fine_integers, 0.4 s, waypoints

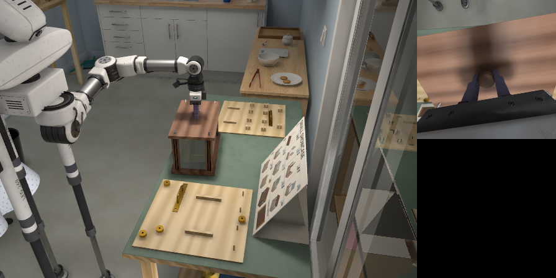R 625 397 216, -1 0 -100, -15 99 0, 31. Base. Camera 927 -917 965, -16 82 -55, 98 18 -1
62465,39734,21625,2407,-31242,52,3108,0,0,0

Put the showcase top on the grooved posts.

62506,39753,21280,2414,-31253,55,4608,2,-40,0
